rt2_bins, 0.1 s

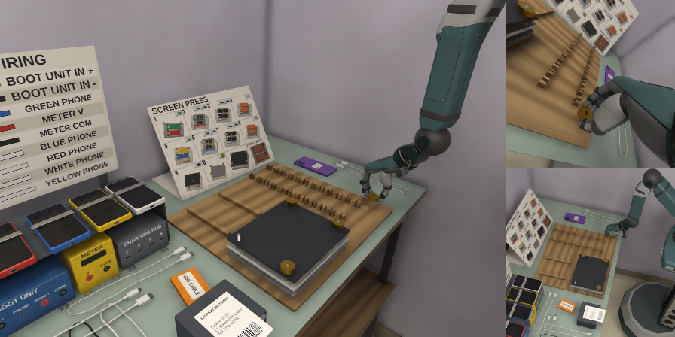R 485 -46 63, 0 -3 -100, 99 -10 0, 22, tips 15 26 124, 24 64 125, 6 62 125. Base. Camera 83 735 563, 68 -57 -46, -63 -77 1

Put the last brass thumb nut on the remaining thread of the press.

0 132 149 131 128 128 141 238 128 129 128 128 128 128 128 128 128 128 128 128
